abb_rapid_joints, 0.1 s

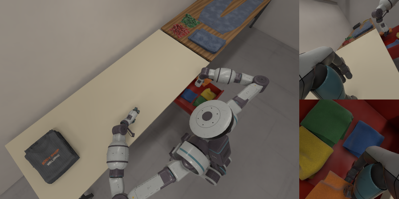R joints 126 105 -107 126 73 -74 -66, 414 -615 747, 7 -67 -74, 6 75 -66, 2, tips 21 48 152, 30 70 154, 6 70 153. L joints 130 77 -97 123 127 -38 -45, 606 189 936, 12 -35 -93, -29 88 -37, 44, tips 21 -25 153, 30 -90 154, 6 -90 154. Torso joints 304. Base. Camera 249 443 2178, 27 -33 -90, -74 -68 2
T_ROB_R: MoveAbsJ [126.1,105.0,-107.4,126.1,73.3,-74.1,-65.9], vmax, fine, tool0;
T_ROB_R: g_MoveTo 1.9;
T_ROB_R: Set_thumb [21.3,47.6,152.4];
T_ROB_R: Set_index [29.5,70.3,153.8];
T_ROB_R: Set_middle [5.7,69.5,153.3];
T_ROB_L: MoveAbsJ [130.5,77.0,-97.4,123.4,127.0,-37.5,-44.9], vmax, fine, tool0;
T_ROB_L: g_MoveTo 44.3;
T_ROB_L: Set_thumb [21.2,-25.5,153.4];
T_ROB_L: Set_index [29.5,-90.3,154.4];
T_ROB_L: Set_middle [6.2,-89.9,154.3];
Set_torso [303.5];
Set_base [0.0,0.0,0.0];

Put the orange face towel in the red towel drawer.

T_ROB_R: MoveAbsJ [126.2,104.4,-109.4,126.6,72.0,-72.8,-64.3], vmax, fine, tool0;
T_ROB_R: g_MoveTo 0.0;
T_ROB_R: Set_thumb [22.6,56.5,149.4];
T_ROB_R: Set_index [29.6,64.7,151.8];
T_ROB_R: Set_middle [5.7,68.0,152.7];
T_ROB_L: MoveAbsJ [130.6,77.0,-97.4,123.4,127.0,-37.6,-44.9], vmax, fine, tool0;
T_ROB_L: g_MoveTo 44.5;
T_ROB_L: Set_thumb [21.5,-25.1,153.5];
T_ROB_L: Set_index [29.5,-90.5,154.5];
T_ROB_L: Set_middle [6.1,-90.1,153.8];
Set_torso [302.7];
Set_base [-0.1,-0.1,0.0];
